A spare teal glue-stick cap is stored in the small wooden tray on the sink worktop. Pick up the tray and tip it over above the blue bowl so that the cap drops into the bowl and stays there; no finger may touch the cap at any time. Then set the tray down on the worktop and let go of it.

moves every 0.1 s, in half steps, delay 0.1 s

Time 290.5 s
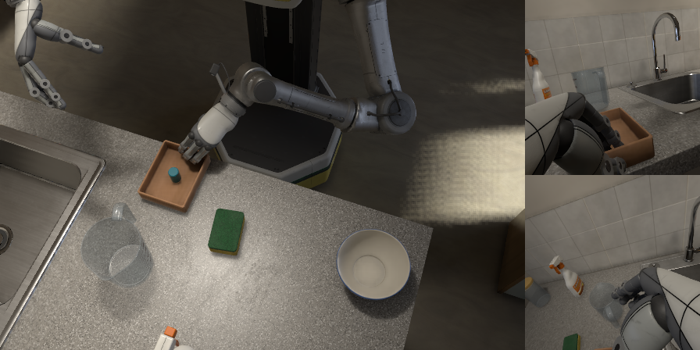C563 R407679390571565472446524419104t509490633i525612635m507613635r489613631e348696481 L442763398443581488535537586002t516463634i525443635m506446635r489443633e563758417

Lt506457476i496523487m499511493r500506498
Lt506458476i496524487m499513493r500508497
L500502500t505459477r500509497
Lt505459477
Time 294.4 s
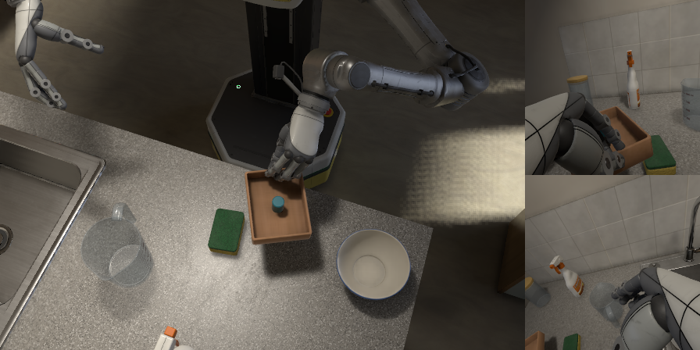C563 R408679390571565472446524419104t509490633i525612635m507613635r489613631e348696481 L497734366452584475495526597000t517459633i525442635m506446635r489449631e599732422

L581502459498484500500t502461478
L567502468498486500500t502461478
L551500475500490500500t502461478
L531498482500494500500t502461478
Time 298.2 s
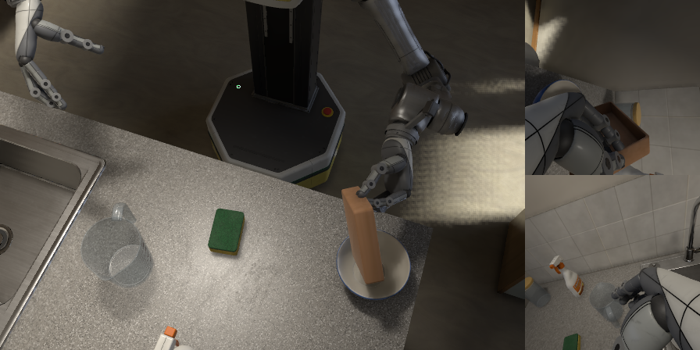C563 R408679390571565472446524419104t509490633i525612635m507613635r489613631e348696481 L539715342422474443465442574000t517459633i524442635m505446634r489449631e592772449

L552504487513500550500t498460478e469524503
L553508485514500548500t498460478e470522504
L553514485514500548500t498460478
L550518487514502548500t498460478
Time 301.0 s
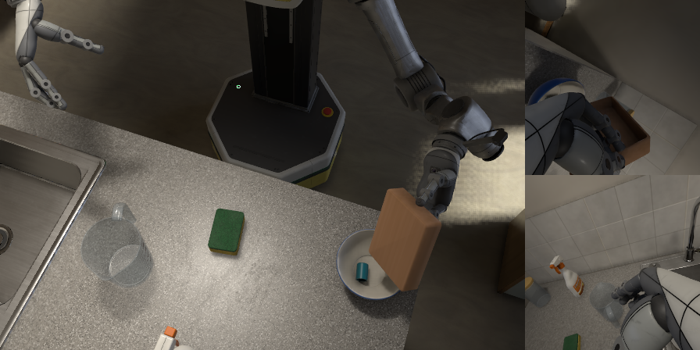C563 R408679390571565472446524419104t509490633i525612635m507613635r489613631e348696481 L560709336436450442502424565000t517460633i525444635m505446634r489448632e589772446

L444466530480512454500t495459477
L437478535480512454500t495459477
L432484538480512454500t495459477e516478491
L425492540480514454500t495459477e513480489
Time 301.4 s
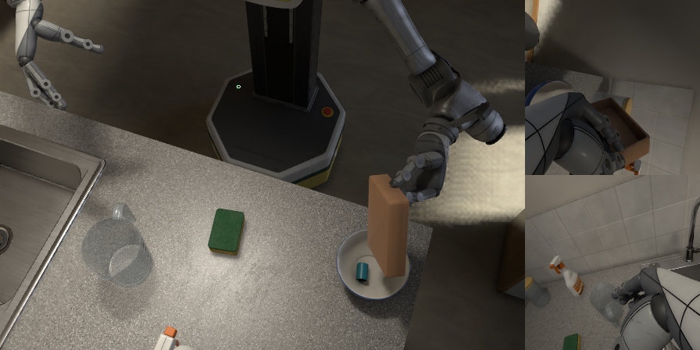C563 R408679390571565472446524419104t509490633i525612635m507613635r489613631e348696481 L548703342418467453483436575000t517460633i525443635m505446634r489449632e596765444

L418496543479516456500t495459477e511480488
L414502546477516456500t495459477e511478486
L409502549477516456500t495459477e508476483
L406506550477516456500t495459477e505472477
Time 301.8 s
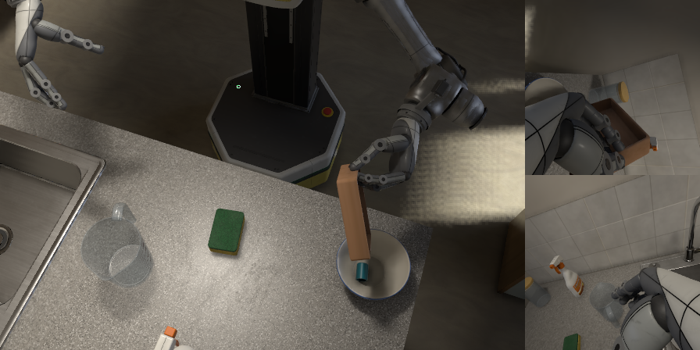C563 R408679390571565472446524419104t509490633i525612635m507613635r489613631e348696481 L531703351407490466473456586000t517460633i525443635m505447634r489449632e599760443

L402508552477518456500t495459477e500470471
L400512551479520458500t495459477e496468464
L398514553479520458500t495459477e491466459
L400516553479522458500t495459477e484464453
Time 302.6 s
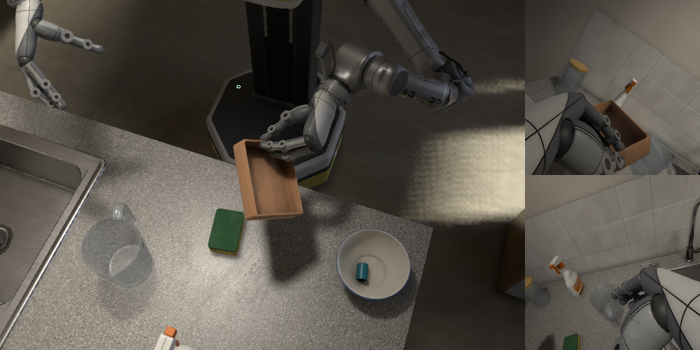C563 R408679390571565472446524419104t509490633i525612635m507613635r489613631e348696481 L490712372410541487486500599000t517459633i525443635m505447634r489449632e595747427

L403524550480526461500t495459477
L407534547480526461500t495460477
L412546544480526461500t495460477
L416560542480526461500t495460477e427490459
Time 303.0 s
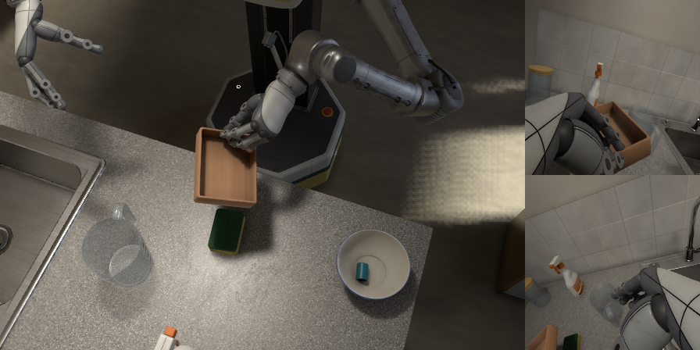C563 R408679390571565472446524419104t509490633i525612635m507613635r489613631e348696481 L470720382423564495506516599000t517459633i525443635m505447634r489449632e584739414

L418574543480526463500t495460478e425502469
L423586542481524467500t495460478e427514479
L429592539484520472500t495460478e437524488
L441596532488514481500t495460478e451538501
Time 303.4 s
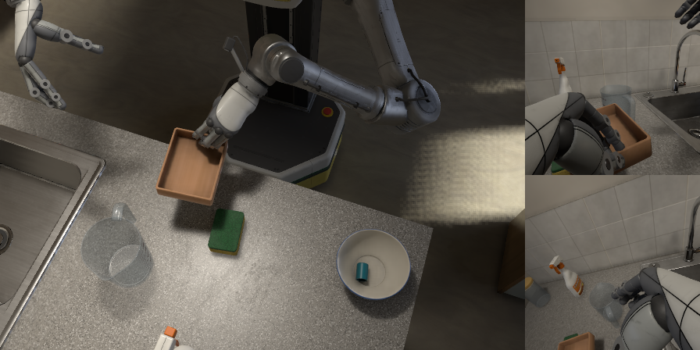C563 R407679390571565472446524419104t509490633i525612635m507613635r489613631e348696481 L454736391442582496529525592000t517459633i525443635m505446634r489448632e569738408

L457596525494508490500t495460478e468550515
L476586515t495460478m500515491e488552524
L492570508t495460478e502544525
L502548502498500500500t495460478
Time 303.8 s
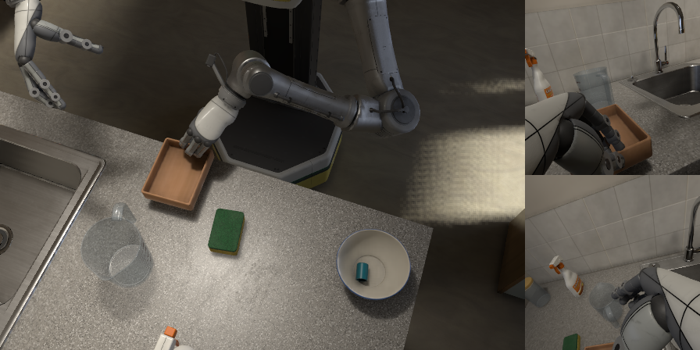C563 R407679390571565472446524419104t509490633i525612635m507613635r489613631e348696481 L444755396450587496538526589000t517459633i525443635m505446635r489448632e562747410

L503530503t495460478m499513492
L502514502t495460478
Lt495461478
Lt495461478r500504498
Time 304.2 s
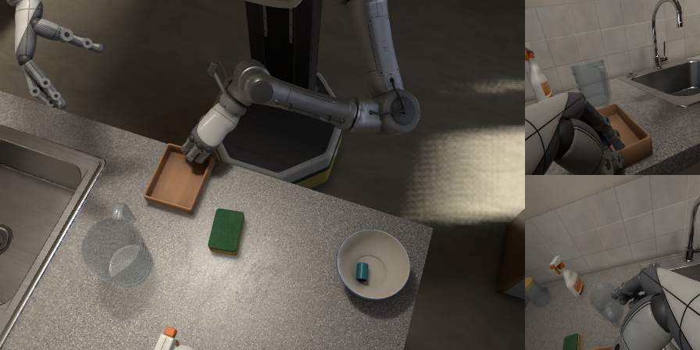C563 R408679390571565472446524419104t509490633i525612635m507613635r489613631e348696481 L444761396450586495538528588000t517458633i525443635m506446635r489448632e563750412

Lt495461478
Lt496466483i495522489m499512493r500503498
Lt497485494i498510496m500505497r500501499
L500510500t500501500i499500500m499500500r500500501
Li499500500m499500500r500499500
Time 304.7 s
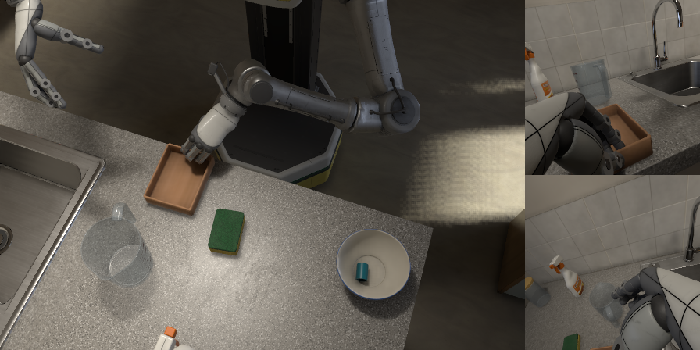C563 R408679390571565472446524419104t509490633i525612635m507613635r489613631e348696481 L444762396450586495538528588000t517458633i526442635m507445635r489447632e563750412

Lt500501500i500500499m499500500
Li500499500m500499500r500498500
Lt500500499i500498500m500498500r500497500
Lt499505500i500493500m500493500r500493500
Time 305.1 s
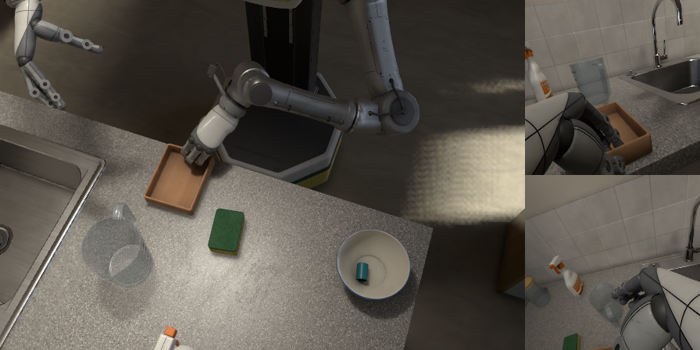C563 R407679390571565472446524419104t509490633i525612635m507613635r489613631e348696481 L444763396450587495538527588003t517461633i525440635m506444635r489446632e563751412

L502496500t498510501i500491500m500488500r500487500
L506486499t498512501i500489500m500486500r500478500
L513476499t498510501i500490500m500488500r500486500
L521456499t499505500i500494500r500492500
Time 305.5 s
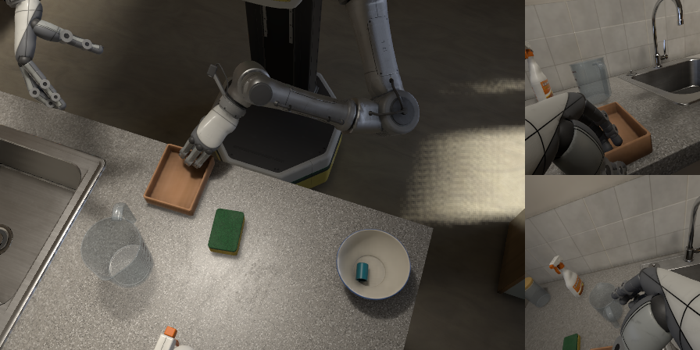C563 R407679390571565472446524419104t509490633i525612635m507613635r489613631e348696481 L444762396450587495538527588023t515470633i525431635m506432635r489432632e563750412

L531436499t500501500
L537424500
L539422507e524456485
L539418511e520456486
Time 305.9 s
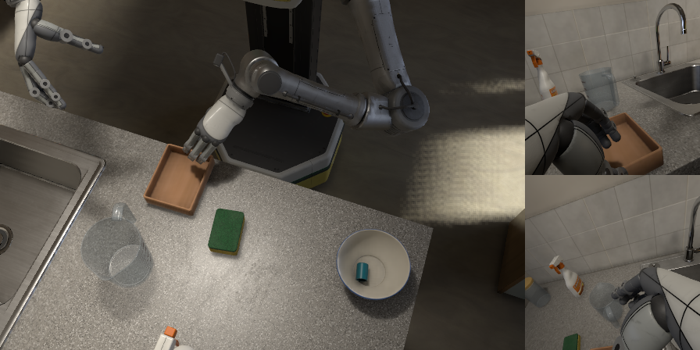C563 R407679390571565472446524419104t509490633i525612635m507613635r489613631e348696481 L450751395450587495538527588034t514475634i525425635m506425635r489424632e567743409

L536420512e518454486
L528430511e513460487
L521448507e510468490
L511468505
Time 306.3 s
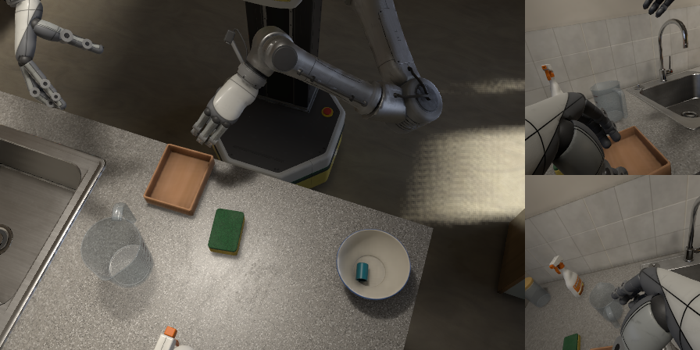C563 R407679390571565472446524419104t509490633i525612635m507613635r489613631e348696481 L457735397450587495538527588034t514475634i525425635m506425635r489424632e571733406

hold
hold
hold
hold
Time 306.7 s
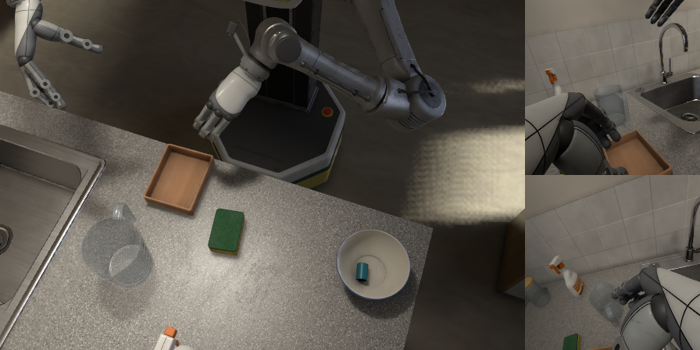C563 R408679390571565472446524419104t509490633i525612635m507613635r489613631e348696481 L458731397450587495538527588034t514475634i525425635m506425635r489424632e571730405

hold
L502500500
hold
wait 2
L502498502
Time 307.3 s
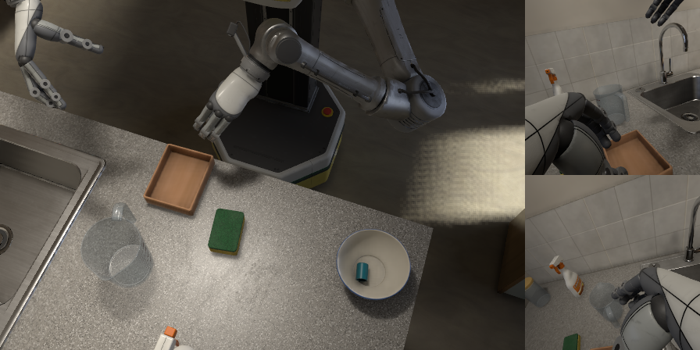C563 R408679390571565472446524419104t509490633i525612635m507613635r489613631e348696481 L458732397450587495538527588034t514475634i525425635m506425635r489424632e571730405

hold
hold
hold
hold
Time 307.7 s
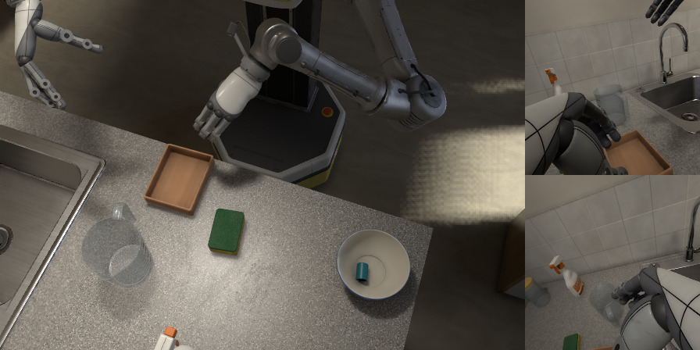C563 R407679390571565472446524419104t509490633i525612635m507613635r489613631e348696481 L459732397450587495538527588034t514475634i525425635m506425635r489424632e572730405

hold
hold
hold
hold
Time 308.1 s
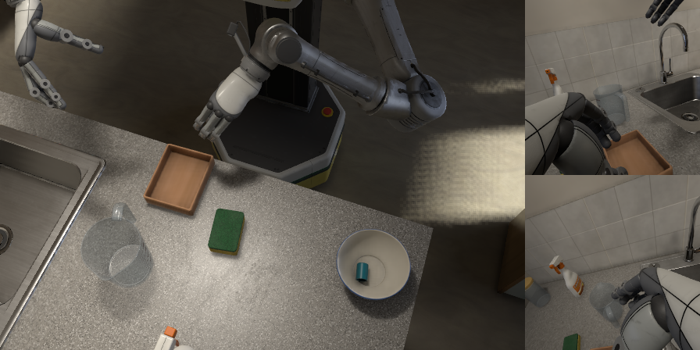C563 R407679390571565472446524419104t509490633i525612635m507613635r489613631e348696481 L459732397450587495538527588034t514475634i525425635m506425635r489424632e572730405

done
